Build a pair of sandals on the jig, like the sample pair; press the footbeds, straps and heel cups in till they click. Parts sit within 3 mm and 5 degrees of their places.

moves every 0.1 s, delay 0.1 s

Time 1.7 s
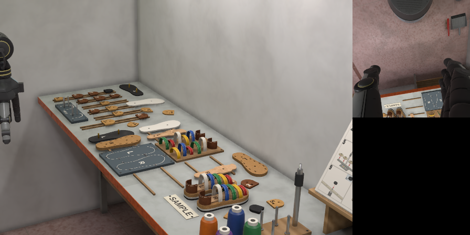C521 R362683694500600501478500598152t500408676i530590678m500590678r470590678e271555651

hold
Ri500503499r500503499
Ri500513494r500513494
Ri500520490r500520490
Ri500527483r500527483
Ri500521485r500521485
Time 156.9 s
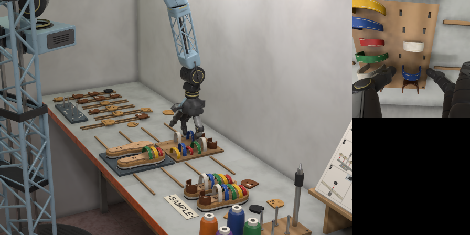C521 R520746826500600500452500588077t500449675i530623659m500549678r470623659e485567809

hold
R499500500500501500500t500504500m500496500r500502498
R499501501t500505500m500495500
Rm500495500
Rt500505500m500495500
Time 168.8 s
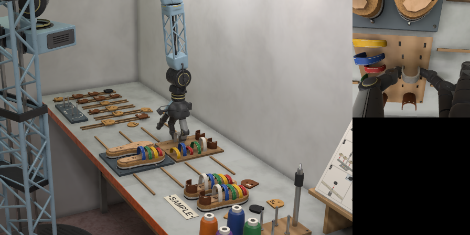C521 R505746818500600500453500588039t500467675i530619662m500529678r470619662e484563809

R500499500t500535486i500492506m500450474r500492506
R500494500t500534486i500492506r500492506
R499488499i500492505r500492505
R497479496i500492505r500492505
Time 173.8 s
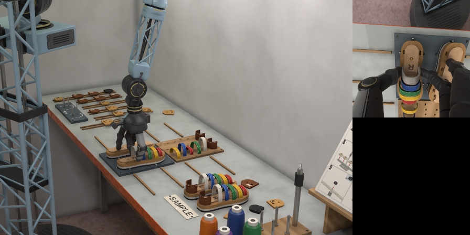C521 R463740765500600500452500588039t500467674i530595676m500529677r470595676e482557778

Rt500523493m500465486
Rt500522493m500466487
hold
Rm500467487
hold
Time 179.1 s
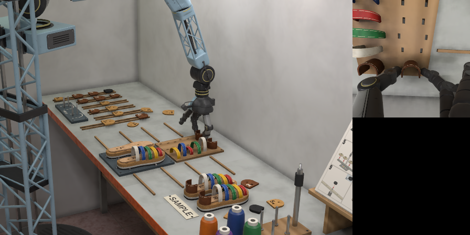C521 R531747832500600500453500588047t500463676i530625657m500533678r470623659e486572810

R500500500t500502500m500499500
Rt500512496i500497503m500480493r500501499
Rt500525491i500493506m500461483r500497502
Rt500535485i500493506m500449473r500494505
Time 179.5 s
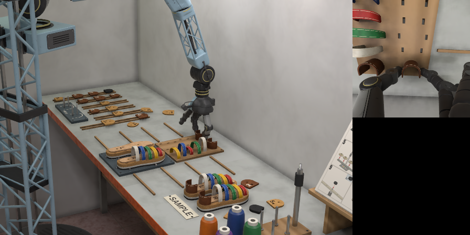C521 R531747832500600500453500588039t500467676i530624658m500529678r470621660e486572810

Ri500492506m500452475r500492506
R500499500t500534486i500492506m500452475r500494504
R500494500t500533486i500492506r500496503
R499487499i500492505m500452474r500499500
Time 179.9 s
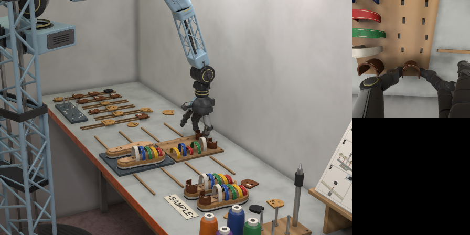C521 R531747832500600500453500588034t500470675i530614666m500527677r470608670e486572810

R496478497i500492505
R490473492i500492505m500451474r500501499
R479473481i500492504r500495503
R468478470500499501500i500494503r500493504
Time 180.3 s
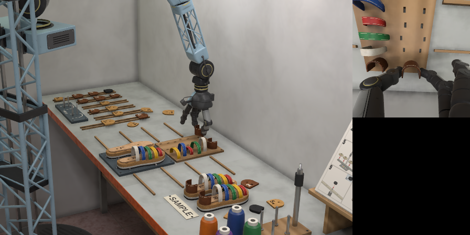C521 R530739831501600500453500588035t500469675i530605671m500528677r470608670e485565808

R460484464
R458488463i500495502r500496502
R457492463r500496502
R458493462
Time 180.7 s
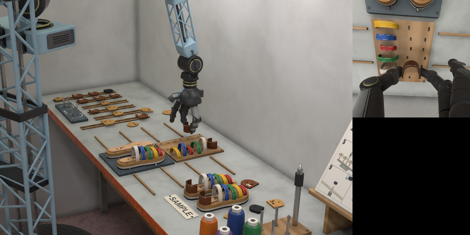C521 R516732818500600500452500588036t500469675i530598675m500529678r470601674e481552802

R458493462
R458492461
R457493462r500498501
R457493462
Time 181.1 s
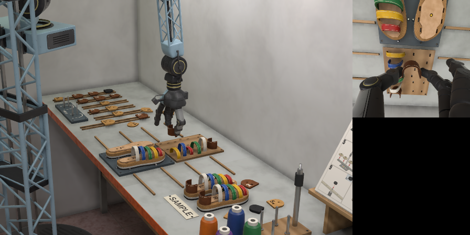C521 R499729802500600500452500588037t500469675i530595676m500530678r470598675e479545796

R457493462
R458492462
R458492462
R458493463
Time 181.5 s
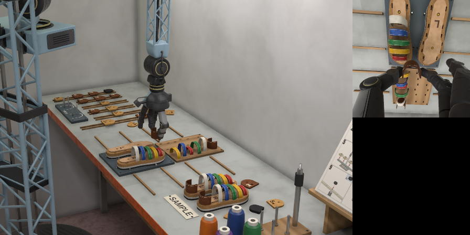C521 R482726786500600500452500588037t500469675i530595676m500530678r470597676e477540789

R458493462e495496476
R458494462
R458498462
R461504466
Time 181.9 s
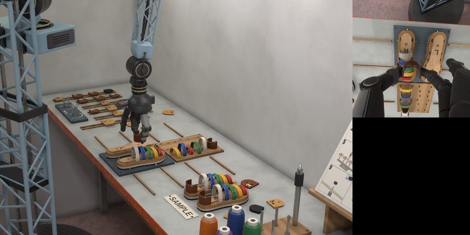C521 R466723770500600500452500588037t500469675i530595676m500530678r470597676e475538780

R471514474
R482523483
R492529493
R497529498
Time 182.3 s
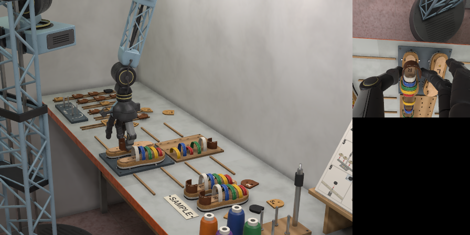C521 R453728759500600500452500588037t500469675i530595676m500530678r470597676e477546774

R500520500
R500509500
R500502500t500533487m500448472r500499500
hold
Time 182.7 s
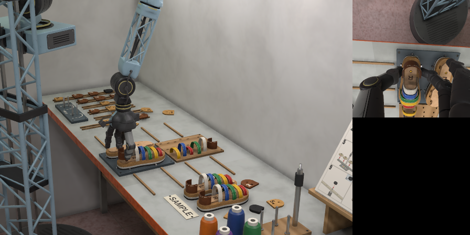C521 R453736759500600500452500588037t500469675i530595676m500530678r470597676e481555775

hold
Rr500499500
hold
hold
hold
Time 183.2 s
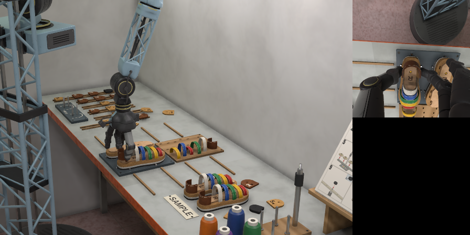C521 R453736759500600500452500588038t500469675i530595676m500530678r470595676e481556775

R501502500500501500500
R501505500
R501507500
R501507500
R501507500
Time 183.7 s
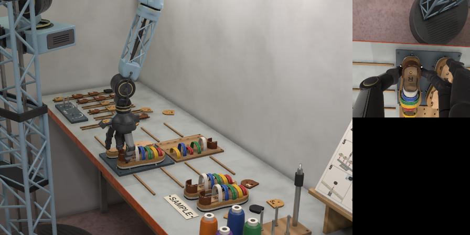C521 R453738759500600500453500588038t500469675i530595676m500530678r470595676e482557775

R500509500e502509496
R500511500e502511495
R500514500e503515496
R500517500e505518501
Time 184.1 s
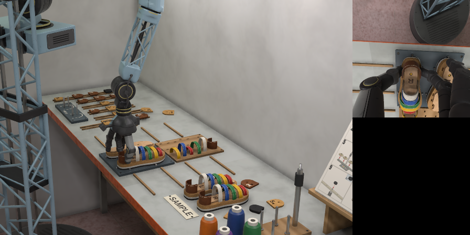C521 R453740759500600500453500588037t500469675i530595676m500530678r470595676e482560774

R500518501e505520502
R500519501t500533486m500449474e505520501
Re505518501
hold
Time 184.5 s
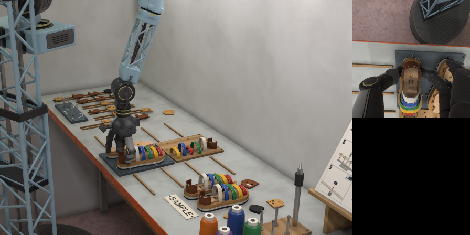C521 R453741758500600500453500588037t500469674i530595676m500530675r470595676e482561772

Rm500449477
hold
R500512501t500529489m500454481
R500506501t500527491m500457484
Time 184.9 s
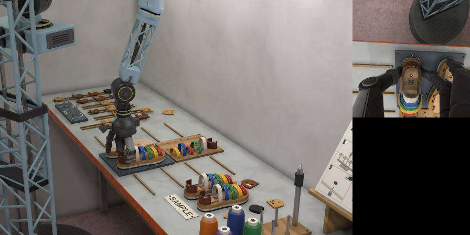C521 R453742758500600501453499588037t500470674i530595676m500530675r470595676e482561772

R500501501t500525492m500460485
R500497501t500524493m500462487
R500496500t500524493m500463487
Rt500524492m500465487
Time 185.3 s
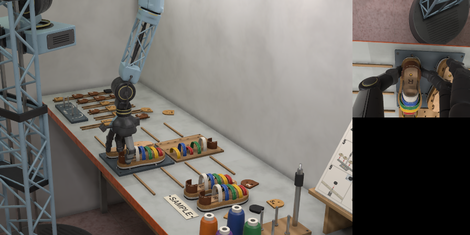C521 R453741759500600501453499588038t500468675i530595676m500529676r470595676e482560773

Rt500523493m500465487
Rm500466487
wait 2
Rt500511497m500482495
R500501500t500500499m500499500
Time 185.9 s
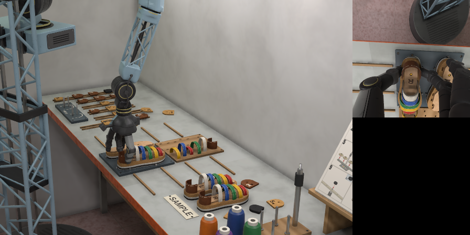C521 R453740759500600500452500588039t500468676i530595676m500530677r470595676e482559773

Rt500499500m500501500
hold
Rt500500499
Rt500499500m500501500
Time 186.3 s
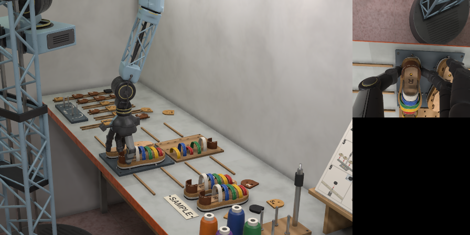C521 R453740759500600500453500588043t500466676i530595676m500532678r470595676e482559774

R499498500t500496500i500502499m500504500r500502499
R499494500t500491500i500515492m500509500r500515492
R500481500t500492500i500517491r500517491
R501468501t500495500i500516490m500505500r500516490
R503462502i500515489r500515490
